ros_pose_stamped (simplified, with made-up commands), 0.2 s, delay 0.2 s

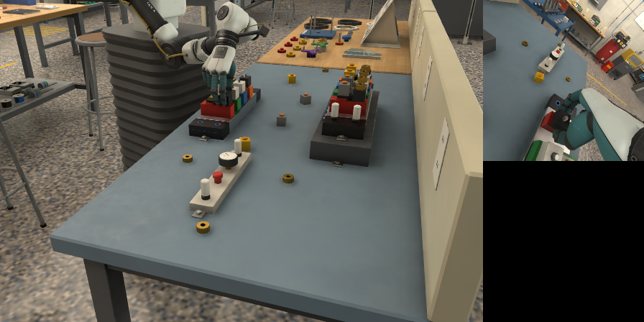R 554 -271 89, 1 1 -100, 31 -95 0, 37, tips 15 21 124, 24 73 126, 7 73 126, -10 41 60, -22 40 54. Base. Camera 1312 -1134 479, -56 69 -46, 78 63 -1
pose: {position: {x: 0.5544, y: -0.2713, z: 0.0887}, orientation: {x: -0.988, y: -0.156, z: -0.006, w: 0.003}}
gripper: {position: 0.0369}
thumb: {thumb_x: 0.0150, thumb_y: 0.0210, thumb_z: 0.1245}
index: {index_x: 0.0238, index_y: 0.0728, index_z: 0.1259}
middle: {middle_x: 0.0066, middle_y: 0.0728, middle_z: 0.1256}
ring: {ring_x: -0.0099, ring_y: 0.0413, ring_z: 0.0605}
little: {little_x: -0.0217, little_y: 0.0402, little_z: 0.0543}
base: {forward: 0.0000, left: 0.0000, turn_left: 0.000}

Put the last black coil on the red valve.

pose: {position: {x: 0.5573, y: -0.2802, z: 0.1290}, orientation: {x: -0.984, y: -0.178, z: -0.005, w: 0.004}}
gripper: {position: 0.0358}
thumb: {thumb_x: 0.0152, thumb_y: 0.0212, thumb_z: 0.1245}
index: {index_x: 0.0238, index_y: 0.0722, index_z: 0.1259}
middle: {middle_x: 0.0066, middle_y: 0.0717, middle_z: 0.1256}
ring: {ring_x: -0.0098, ring_y: 0.0408, ring_z: 0.0649}
little: {little_x: -0.0215, little_y: 0.0394, little_z: 0.0579}
